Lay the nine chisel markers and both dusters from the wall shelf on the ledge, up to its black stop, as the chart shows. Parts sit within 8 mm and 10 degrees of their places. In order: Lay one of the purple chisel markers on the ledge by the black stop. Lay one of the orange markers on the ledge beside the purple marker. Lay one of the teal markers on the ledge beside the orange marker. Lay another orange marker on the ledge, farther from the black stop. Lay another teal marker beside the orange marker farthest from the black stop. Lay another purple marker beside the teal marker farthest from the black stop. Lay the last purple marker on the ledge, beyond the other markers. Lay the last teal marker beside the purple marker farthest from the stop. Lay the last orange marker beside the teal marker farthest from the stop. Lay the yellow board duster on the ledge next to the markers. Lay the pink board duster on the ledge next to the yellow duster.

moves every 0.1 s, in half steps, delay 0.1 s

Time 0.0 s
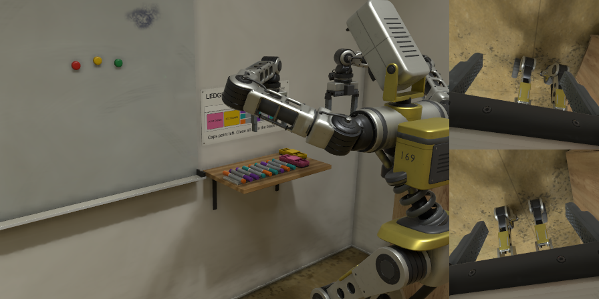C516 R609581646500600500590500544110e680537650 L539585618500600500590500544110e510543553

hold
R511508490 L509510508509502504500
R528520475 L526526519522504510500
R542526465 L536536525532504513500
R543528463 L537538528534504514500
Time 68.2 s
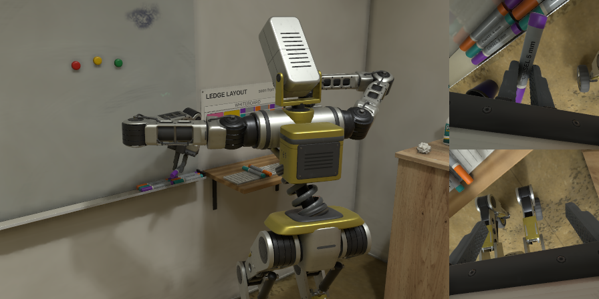C516 R580606662500600500597500522110e652553669 L453632644472596508592529474017e430578578

L411512472507536512500e531540396
L411512472507536512500e537540405
L411514472507536512500e541534417
L410516470507536512500e543526426
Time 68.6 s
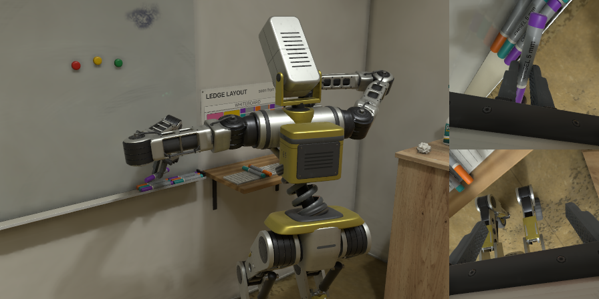C516 R580606662500600500597500522110e652553669 L433634638468593520579537452017e437586556

L410516470508536510500e541518436
L411514472508536510500e536516452
L417514473508534510500e530514460
L428512475507530507500e521508475
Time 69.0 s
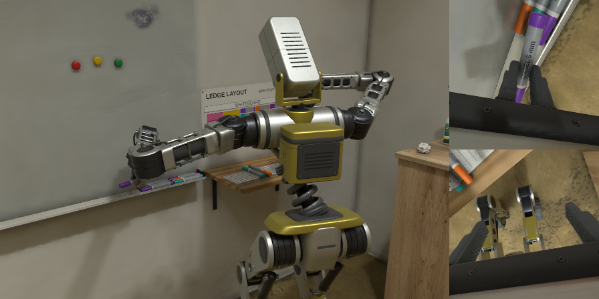C516 R580606662500600500597500522110e652553669 L414638632469589533561546435017e445591543

L456506484504518505500e511504486
L484500495e504506498
Le501500498
L502500501500500500500
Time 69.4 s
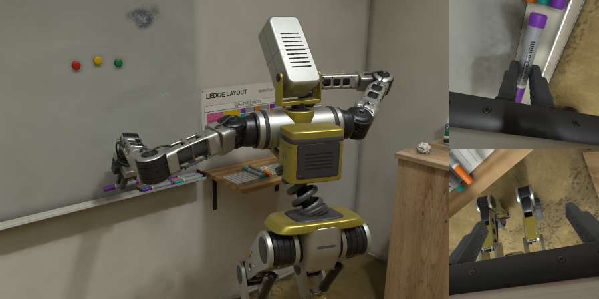C516 R580606663500600500597500522110e652553669 L404639628471586541550550429017e448593539

hold
hold
L500500500
L498508503
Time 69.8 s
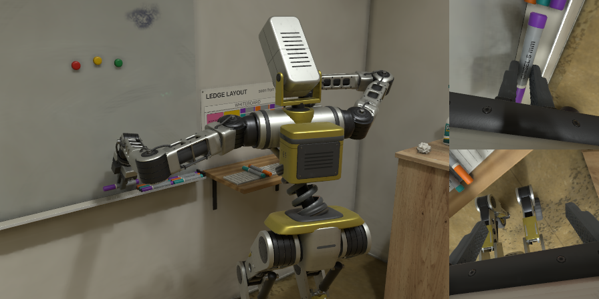C516 R580606663500600500597500522110e652553669 L404639628471586541549550429017e448592539

L494522510
L492532516
L492530516
L496524514
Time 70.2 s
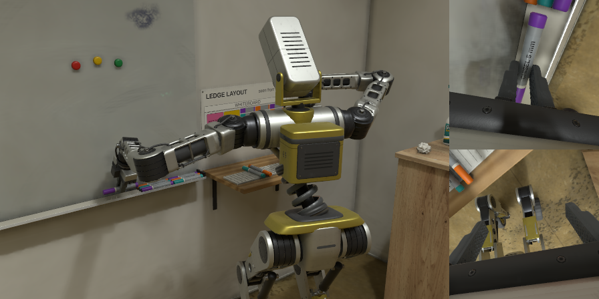C516 R580606663500600500597500522110e652553669 L402644631471587541550550429017e447592541

L500518512
L502510508
hold
L500500500500500500510
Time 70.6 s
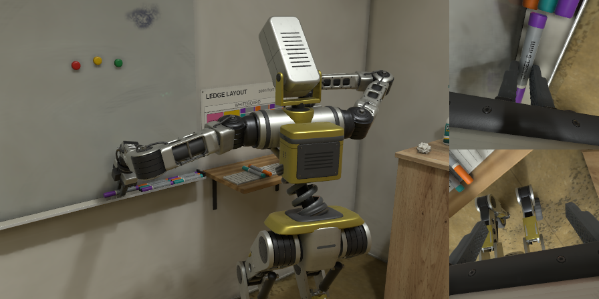C516 R580606663500600500597500522110e652553669 L402648633471586541550550429017e445591544

L500500500500502500506
Le502510501
hold
hold
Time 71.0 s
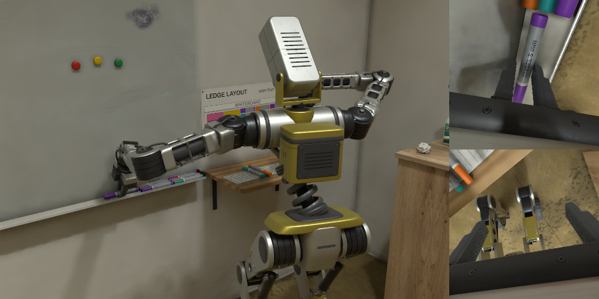C516 R580606663500600500597500522110e652553669 L402648633471587541549550429023e445592544

hold
L508474491500498500500
L521450485498496499500
L549450498496486495500
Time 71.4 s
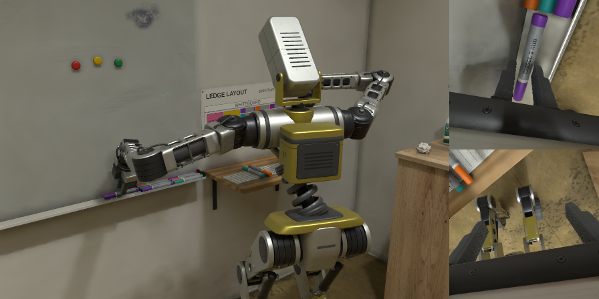C516 R580606663500600500597500522110e652553669 L403644631471587541550550429023e446592543

L575466517494476494500e489494514
L590478530493470493500e475492531
L595482533491466492500e462482556
L599484535491464492500e454474575
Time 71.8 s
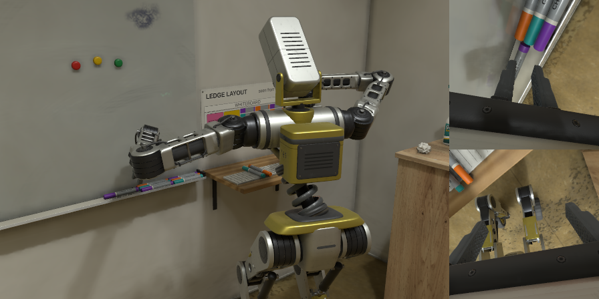C516 R580606662500600500597500522110e652553669 L420637635468590531564544437023e444591545

L600486536492464490500e453468588
L598486537493464488500e456462602
L598488537493464488500
L600490536496464488500
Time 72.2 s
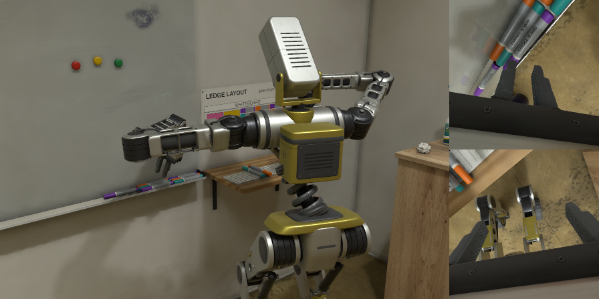C516 R580606662500600500597500522110e652553669 L441633643468593517581536455023e434584563

L600492536496464488500
L599494535496464488500e500454626
L599496535497462486500e514454623
L600498536499462487500e522462617
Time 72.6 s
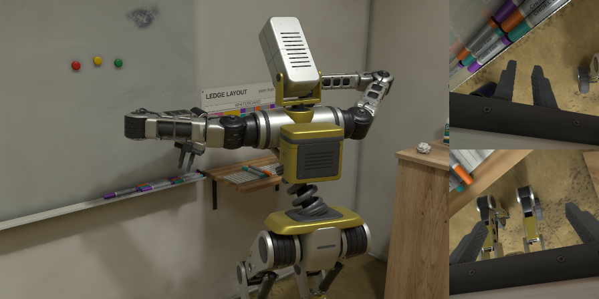C516 R580606663500600500597500522110e652553669 L463632651473596506593528477023e430574590

L600500536499464487500e531474610
L599504535500464486500e539482601
L599506535501464487500e541484591
L599508538501464487500
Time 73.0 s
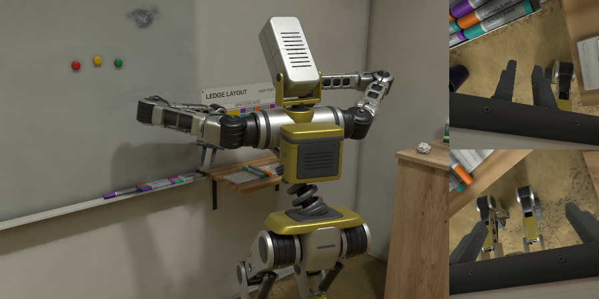C516 R580606663500600500597500522110e652553669 L485632659481598499598519504023e437567615

L599512538501464487500
L599512535503464488500
L599512535506464487500
L599512538506464487500e558504561
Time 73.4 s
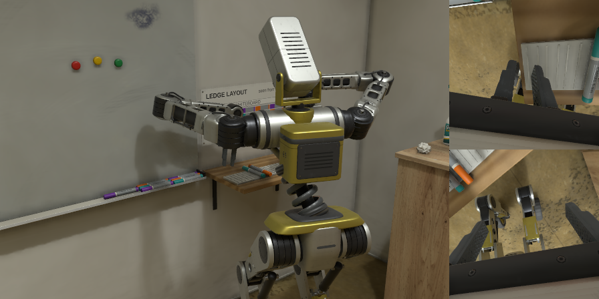C516 R580606663500600500597500522110e652553669 L506634667490599496595511530023e448567633

L598514537506466487500e563502557
L591512532506468490500e557508548
L577510528505472492500e549512539
L546506518504484493500
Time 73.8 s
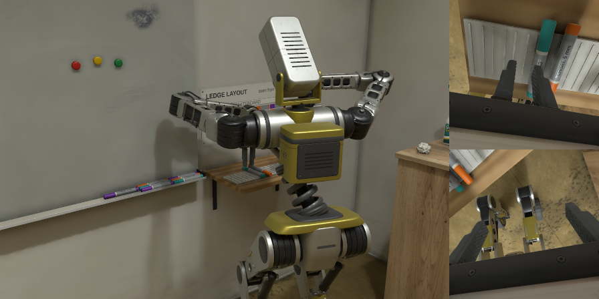C516 R580606663500600500597500522110e652553669 L527637674498600499585502553023e461568646

L515502507502494497500
hold
hold
hold
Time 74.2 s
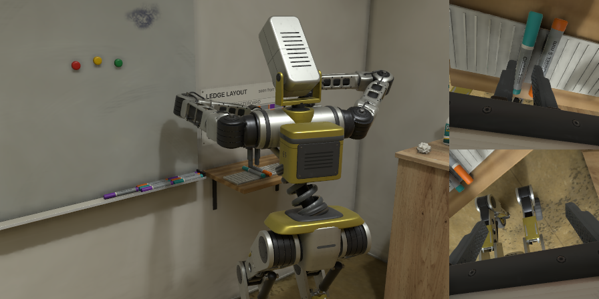C516 R580606663500600500597500522110e652553669 L531637676500600500582500558023e465569649

hold
L500518500
L500536500500502500500
L500536500
L500524500
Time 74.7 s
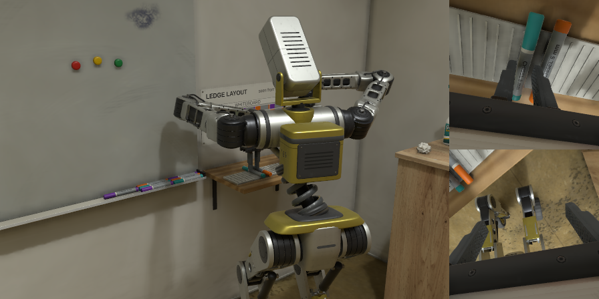C516 R580606663500600500597500522110e652553669 L530642676500600500582500557023e465571649

L500514500
L498508499
L498504499
hold
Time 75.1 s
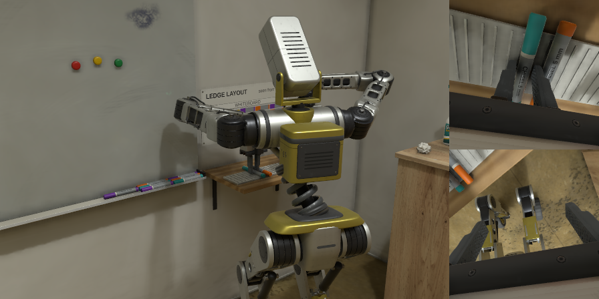C516 R580606663500600500597500522110e652553669 L530645676500600500582500557023e465573649

hold
L500500500500500500489
hold
hold
hold
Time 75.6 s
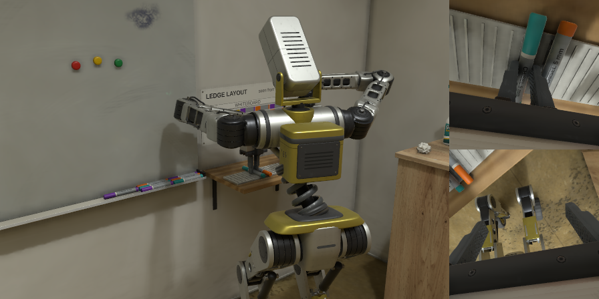C516 R580606663500600500597500522110e652553669 L530645676500600500582500557017e465574649

hold
L500500500500500500494
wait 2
L500474500
L494452498500498500500
L470450488502488497500
L441462477505478496500e435476449
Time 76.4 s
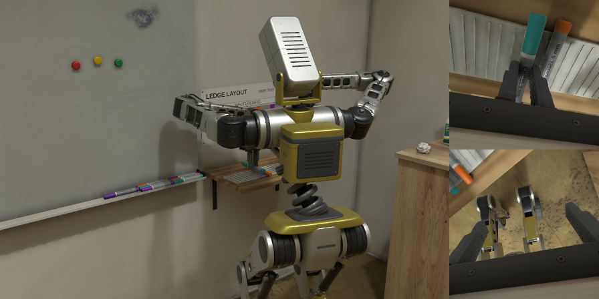C516 R580606663500600500597500522110e652553669 L529639675501600500581499558017e464571648

L419474467507470493500e417484425
L405484463507466493500e410494407
L402490461507464493500
L402490461507464493500
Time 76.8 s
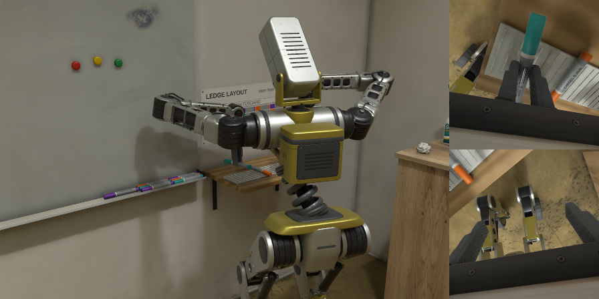C516 R580606662500600500597500522110e652553669 L511634668506600507565491575017e448568633

L399492461509464494500
L399492461510464495500
L402494461510464495500
L402494461509464497500
